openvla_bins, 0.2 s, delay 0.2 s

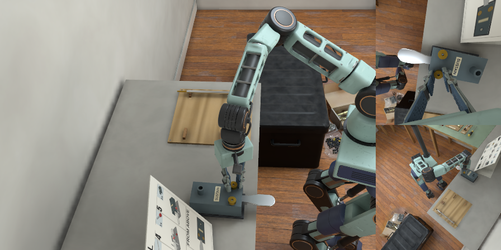R 139 178 1293, 8 71 70, -95 27 -17, 24. Base. Camera 1957, -9 -70 -71

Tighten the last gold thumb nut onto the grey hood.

129 128 128 134 188 188 26 128 128 128
